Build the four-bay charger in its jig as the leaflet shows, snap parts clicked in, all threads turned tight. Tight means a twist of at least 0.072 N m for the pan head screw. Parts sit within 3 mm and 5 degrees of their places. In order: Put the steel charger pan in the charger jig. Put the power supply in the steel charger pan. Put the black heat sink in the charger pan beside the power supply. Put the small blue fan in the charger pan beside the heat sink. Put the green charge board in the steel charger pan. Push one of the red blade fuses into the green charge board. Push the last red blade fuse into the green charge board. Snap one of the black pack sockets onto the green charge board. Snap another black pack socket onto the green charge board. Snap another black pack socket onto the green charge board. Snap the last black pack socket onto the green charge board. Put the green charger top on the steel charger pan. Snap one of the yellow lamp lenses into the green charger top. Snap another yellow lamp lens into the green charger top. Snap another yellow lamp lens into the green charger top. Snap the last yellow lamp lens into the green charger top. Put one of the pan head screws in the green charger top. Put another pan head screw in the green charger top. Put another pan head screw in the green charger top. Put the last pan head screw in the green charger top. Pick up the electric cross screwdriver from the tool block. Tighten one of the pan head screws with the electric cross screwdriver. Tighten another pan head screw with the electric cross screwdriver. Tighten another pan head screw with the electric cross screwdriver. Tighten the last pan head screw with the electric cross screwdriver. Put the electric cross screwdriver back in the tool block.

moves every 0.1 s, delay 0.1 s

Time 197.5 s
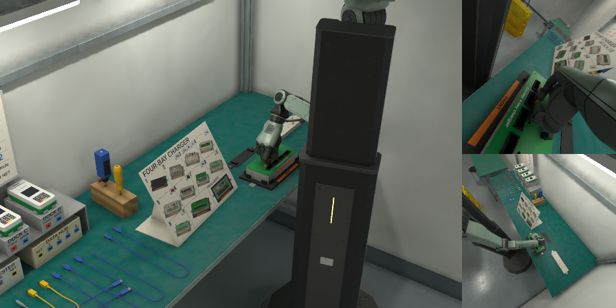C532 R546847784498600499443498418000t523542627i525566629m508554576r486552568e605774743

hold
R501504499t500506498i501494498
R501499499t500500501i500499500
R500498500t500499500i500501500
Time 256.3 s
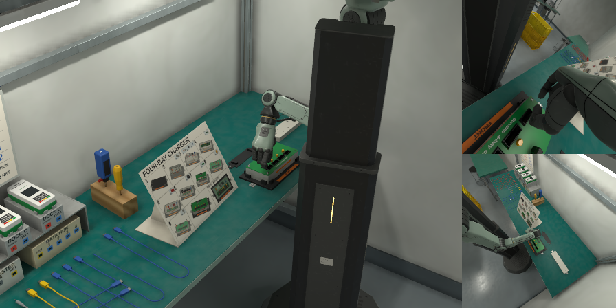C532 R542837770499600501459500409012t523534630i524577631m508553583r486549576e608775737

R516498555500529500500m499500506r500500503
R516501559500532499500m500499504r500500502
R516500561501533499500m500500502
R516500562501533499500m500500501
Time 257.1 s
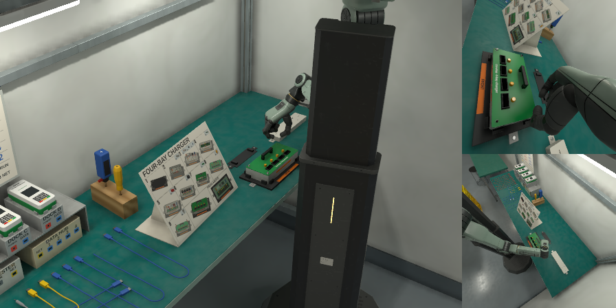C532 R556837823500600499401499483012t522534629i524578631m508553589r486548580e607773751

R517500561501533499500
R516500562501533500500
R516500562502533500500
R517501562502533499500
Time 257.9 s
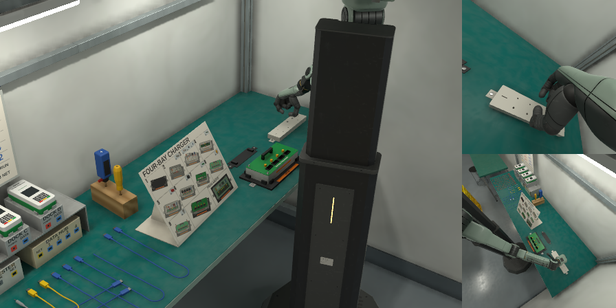C532 R570840876500600498432501573012t522534629i524578631m508553589r486548580e606765775

R506529526502514500500
R502526512502507500500
R500518503
R499510499
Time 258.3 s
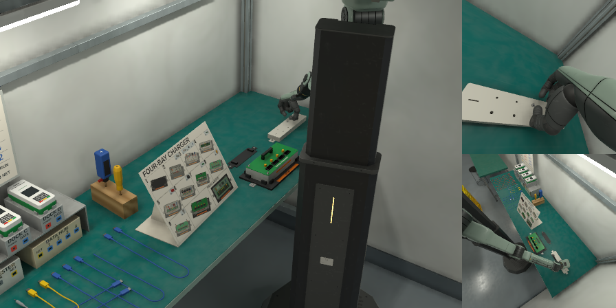C532 R572851883499600499442500581012t522534629i524578631m508553589r486548580e605761783

R499504499501500499500
hold
hold
hold
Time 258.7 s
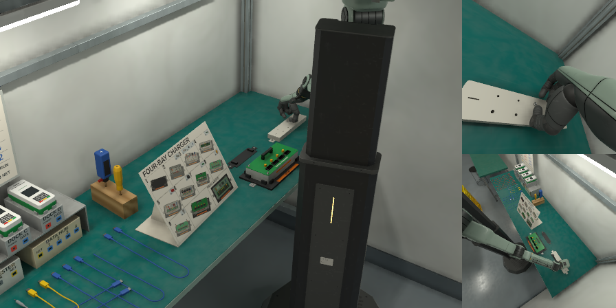C532 R572852883500600500442500581012t522534629i524578631m508553589r486548580e605761783

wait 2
R500505500t500503500i500497500
R500509499t500505500i500495500
R500506499
Ri500495500
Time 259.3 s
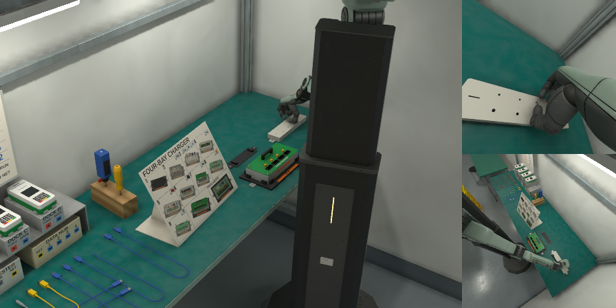C532 R572854883500600500442500581007t522537629i524575631m508553589r486548580e605760784

R500500500i500495500
Rt500501500i500495500
Rt500502500i500495500
Rt500503500i500495500
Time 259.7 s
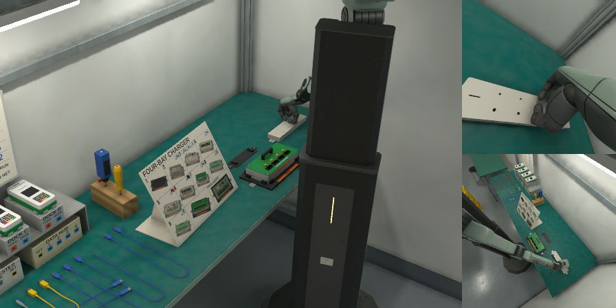C532 R572854883500600500442500581002t522540629i524569631m508553589r486548580e605760784

Rt500504500i500495500
Rt500504500i500495500
Rt500504500i500499500
Rt500499500
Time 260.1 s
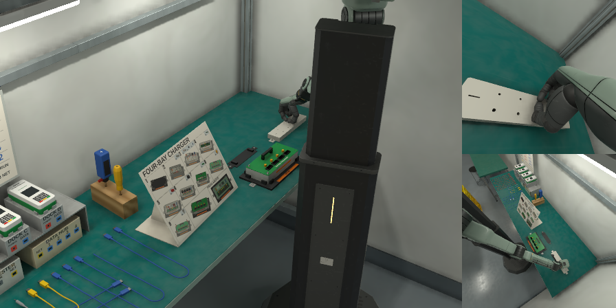C532 R572854883500600500442500581000t522543629i525565631m508553589r486548580e605760784

Rt501502498i501497498r500500499
Rt501503498i501495497m500500497r500500497
Rm500500496r500500496
hold
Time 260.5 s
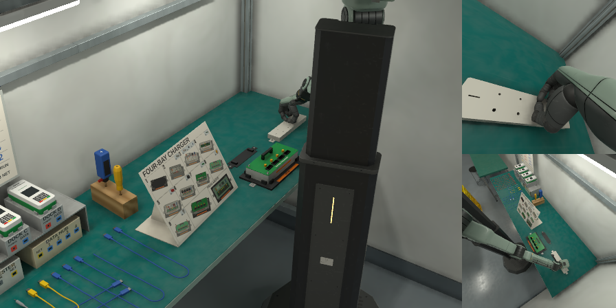C532 R572854883500600500442500581000t522543629i525565631m508553588r486548578e605760784

Rt501505498i501495498m500500496r500500497
Rm500500496r500500497
Rt501506497i501494497r500500497
Rm500500496r500501497
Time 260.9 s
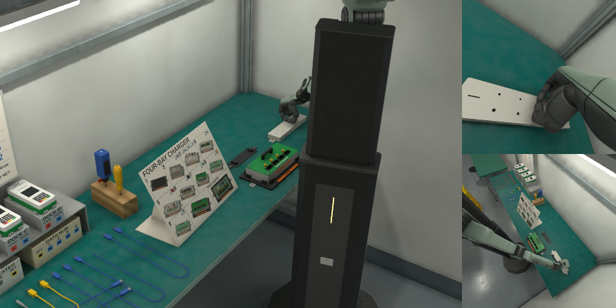C532 R572854883500600500442500581000t522543629i525565631m508553583r486548574e605760784

hold
R500500499t501508496i502493496m500500496r500501497
R500496499
R500491500m500501497r500501497
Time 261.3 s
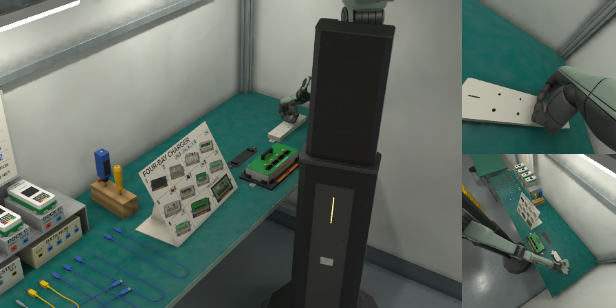C532 R572854883500600500442500581000t522544629i525565631m508553578r486550570e605761784

R500486500
R500483499
R499479497501499501500r500501499
R497477492500497501500
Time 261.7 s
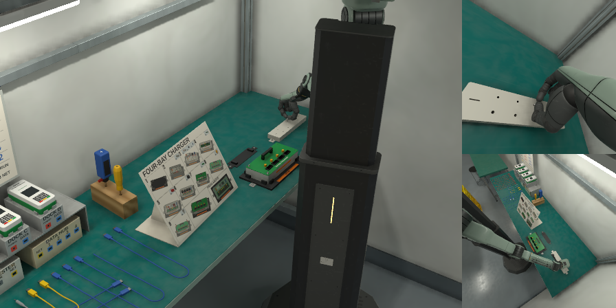C532 R572847882500600500442500581000t522544629i526565631m508554576r486550568e605763779

R493480476500490500500
R488485459500483500500
R485492446499479500500
R483497440499476500500
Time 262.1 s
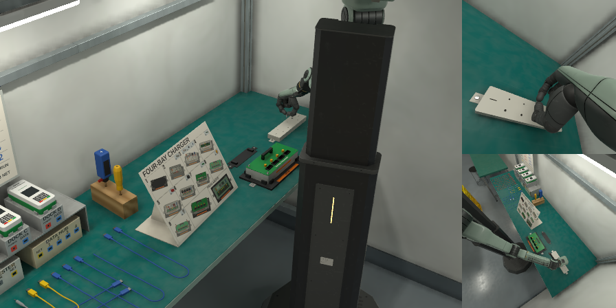C532 R568839869500600501428499569000t522544629i526565631m508554576r486551568e607769765

R483501438499475500500
R482502439499475500500
R482501439499475500500
R483501439498475500500
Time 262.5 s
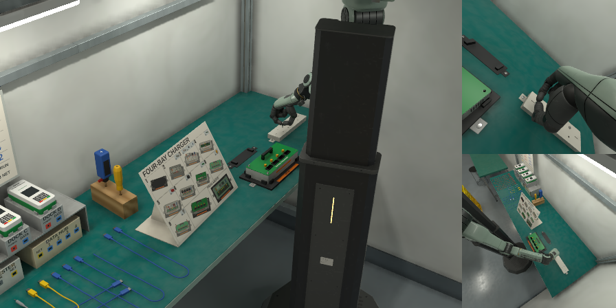C532 R561839842500600501408500538000t522544629i526565631m508554576r486551568e609773749

R486503447498478500500
R488505459499483501500
R493508476499490501500
R497510491
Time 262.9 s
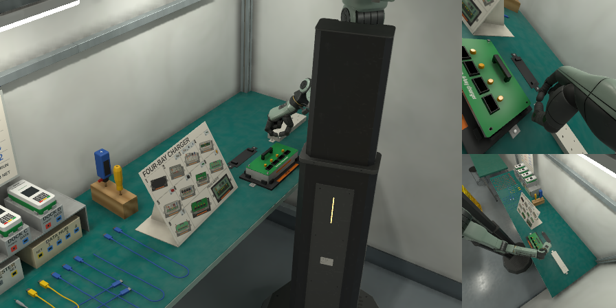C532 R555840821500600501401500510000t522544629i526565631m508554576r486551568e610775740

R499507498498499500500
R500502500499499500500
hold
hold
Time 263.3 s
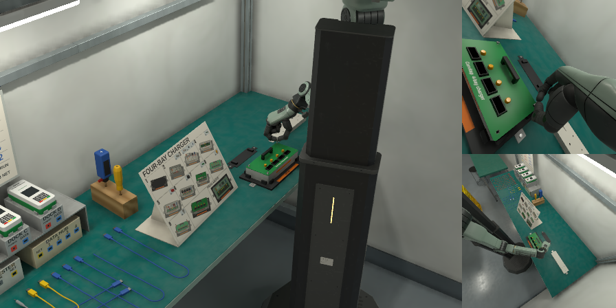C532 R555843820500600500400500508000t522544629i526565631m508554576r486551568e610775741

hold
hold
hold
R500503500
R500506500
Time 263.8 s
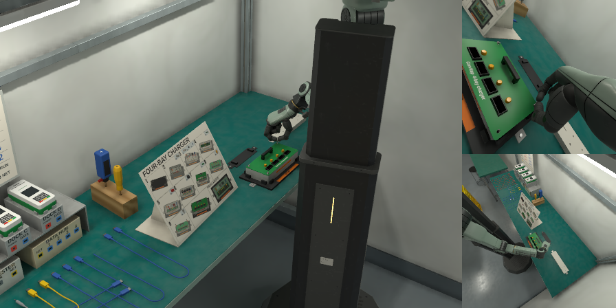C532 R555843820500600500400500508000t522544629i526565631m508554576r486551568e610775741

R500507500
R500506501
hold
hold
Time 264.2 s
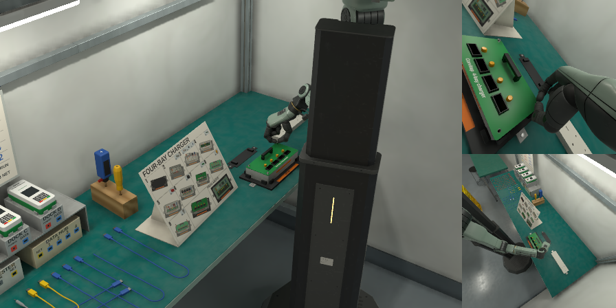C532 R555846820500600500400500508000t522543629i526565631m508554576r486551568e609774742

hold
R500500500t501504498i500496498
Rt500501500i500499500
R500499500t500499500i500501500
hold
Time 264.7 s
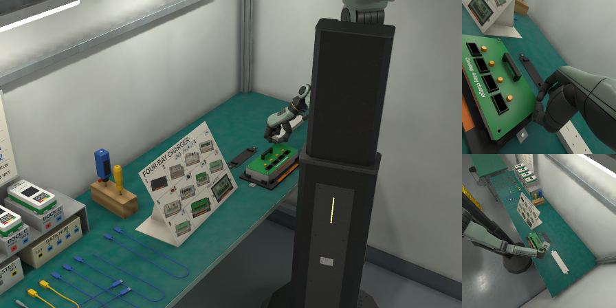C532 R555846820500600500400500508000t522543629i526565631m508554576r486551568e609774742

Rt500498500i500502500
R500499500t500496500i499506500m500499504r500499504
R501493502500501500500t500493500i498509500m500500507r500499506
R502488506500503500500t500491500i498511499m500500507r500499506
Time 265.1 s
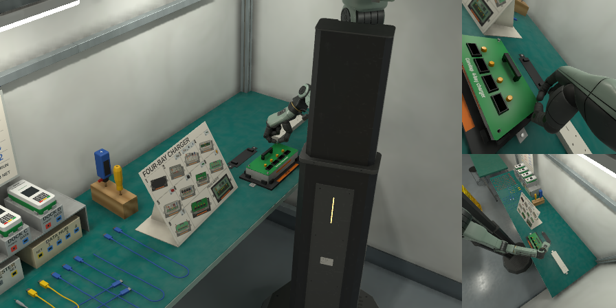C532 R555845820500600500400500508001t522540629i526569631m508553578r486551570e609774741

R507490520500510500500t500494501i498508500m500500507r500499507
R512494536500518500500t500498500i499504500m500499506r500499506
R517498550500524500500m500499505r500499505
R520500559500528500500
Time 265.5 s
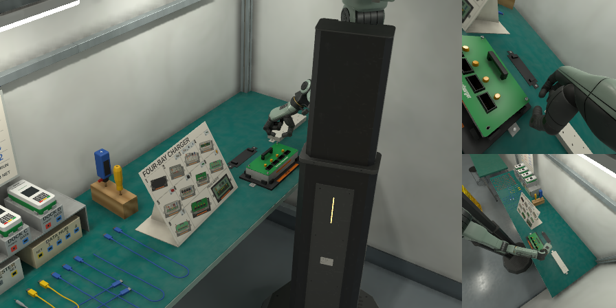C532 R559841832500600500404500528012t522534629i524578631m508553587r487549578e609774747

R521500562500530500500m500500502
R521499562501531500500
R521499562502531499500
R521499562502531499500
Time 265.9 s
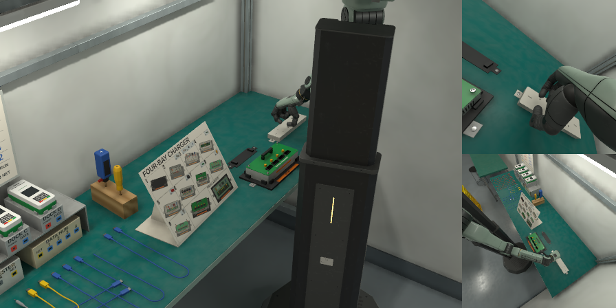C532 R568841859499600499426500568012t522534629i524578631m508552590r487549579e608771761

R520501562501531500500
R519505559501529500500
R515512545502522499500
R510520530502515499500
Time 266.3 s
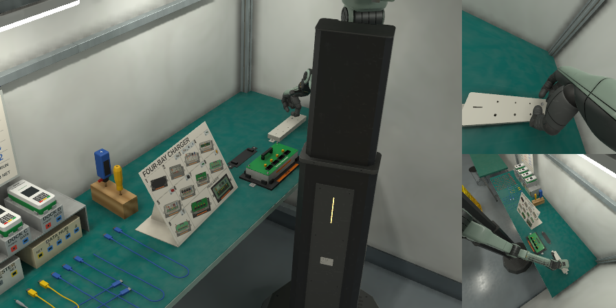C532 R576843885498600499462501593012t522534629i524578631m508552590r486549579e605763779

R506521516502509499500
R502517507502504499500
R500511501501501499500
R500505499
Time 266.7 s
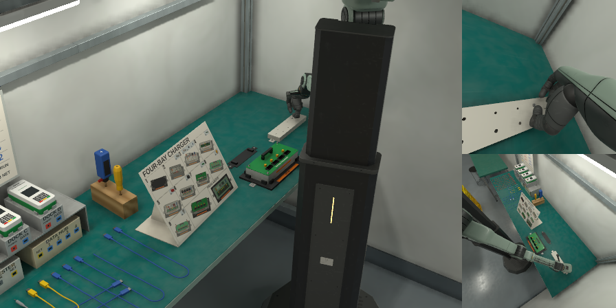C532 R578851892499600500473500596012t522534629i524578631m508552590r486549579e604759787

hold
hold
hold
hold
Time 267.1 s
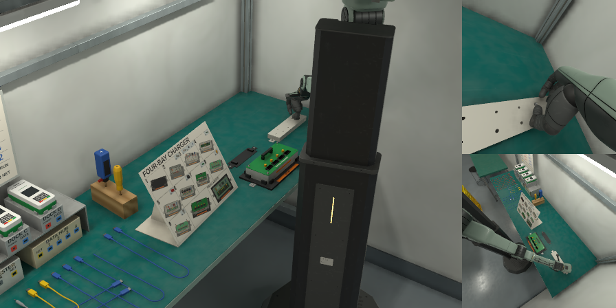C532 R578852891499600500473500596012t522534629i524578631m508552590r486549579e604759786

hold
R500504500t500502500i500498500
R500508500t500505500i500495500
R500506500
Ri500495500
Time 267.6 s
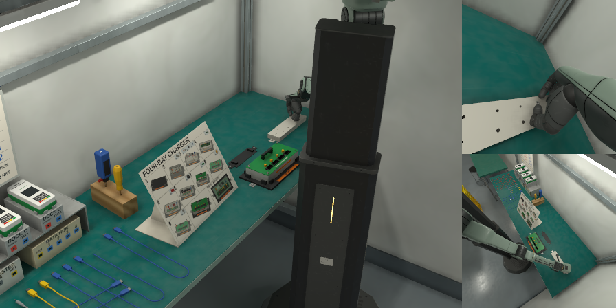C532 R578854892499600500473500596006t522538629i524574631m508552590r486549579e603758788

Ri501495500
Rt500501500i501495500
Rt500502500i501495500
Rt500503500i500495500
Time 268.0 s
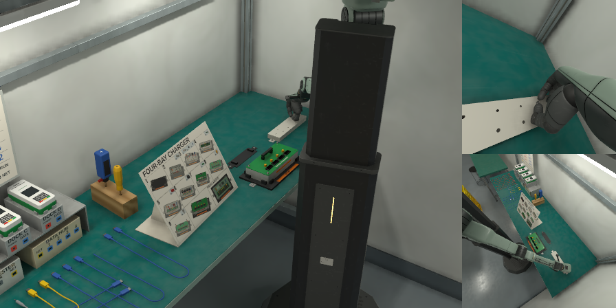C532 R578854891499600500473500596001t522540629i525569631m508552590r486549579e603758788

Rt500504500i500495500
Rt500504500i500495500
Rt500504500
Rt500501499i500499499
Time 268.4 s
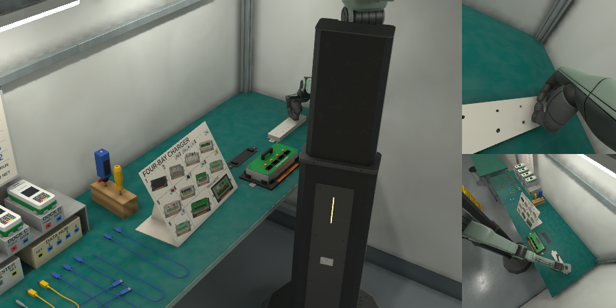C532 R578854892499600500473499596000t522543629i525565632m508552590r486549579e603758788

Rt501503497i501496497m500500498r500500499
Rm500500496r500500496
Rt501504498i501494497
Rt501505498m500500496r500500496
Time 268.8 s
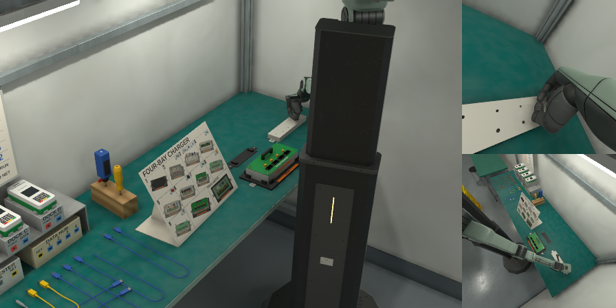C532 R578854892499600500473500596000t522543628i525565631m508553586r487549576e603758788

R500497500t500506498i501494497m500500496r500500497
R500494500i501493497m500500496r500500497
R500489500t501507497m500500496r500501497
R500484500i502492496m500500496r500501497
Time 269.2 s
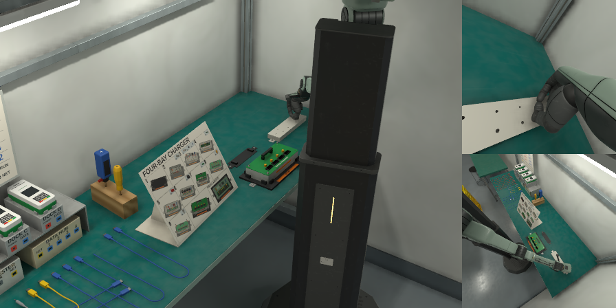C532 R578852892499600500473500596000t522543629i525564631m508553582r487549573e604759786

R500480498t501509496m500500496r500501497
R500477495500498500500
R499479485500493500500m500501497r500501497
R498485470499488500500
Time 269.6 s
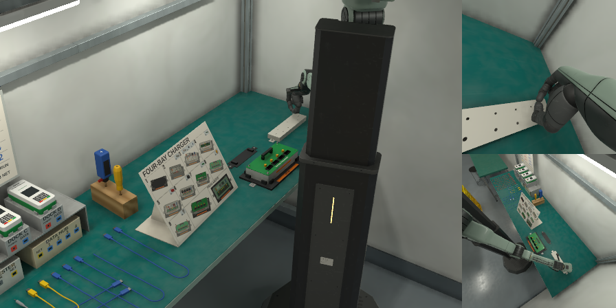C532 R578842888499600501469499595000t522543629i526564632m508553578r486550569e605763779

R498490459499483500500
R497494448500478500500
R495499438500474500500
R495501433499472500500
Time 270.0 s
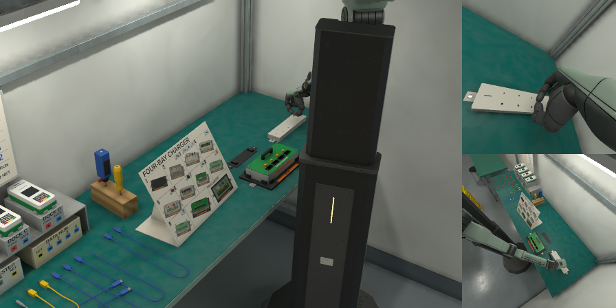C532 R577839866500600501441499580000t522543629i526564632m508554576r486551568e609771759

R495501433499472500500
R495501433498472501500
R495502433498472501500
R495501433498472500500
